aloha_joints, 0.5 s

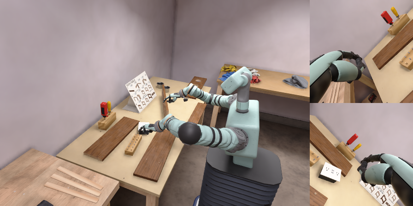R joints 50 53 -20 125 72 -114 88, 539 -216 1012, 26 -1 -97, 97 0 26, 0, tips 27 65 79, 24 92 102, 5 34 54. L joints 125 79 -118 127 61 -62 112, 539 222 1011, 26 0 -97, -97 0 -26, 0, tips 28 -65 80, 24 -92 102, 4 -34 54. Torso joints 209. Base. Camera 128 1165 1787, 32 -82 -47, -92 -38 4
[2.188, 1.373, -2.059, 2.209, 1.066, -1.076, 1.963, 0.00, 0.028, -0.065, 0.080, 0.024, -0.092, 0.102, 0.004, -0.034, 0.054, 0.881, 0.932, -0.348, 2.184, 1.257, -1.985, 1.535, 0.00, 0.027, 0.065, 0.079, 0.024, 0.092, 0.102, 0.005, 0.034, 0.054, 0.209, 0.000, 0.000, 0.000]

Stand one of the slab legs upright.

[2.188, 1.374, -2.059, 2.209, 1.065, -1.077, 1.963, 0.00, 0.028, -0.065, 0.080, 0.024, -0.092, 0.102, 0.004, -0.034, 0.054, 0.882, 0.932, -0.349, 2.185, 1.258, -1.986, 1.536, 0.00, 0.027, 0.065, 0.079, 0.024, 0.093, 0.102, 0.005, 0.034, 0.054, 0.209, 0.000, 0.020, 0.000]
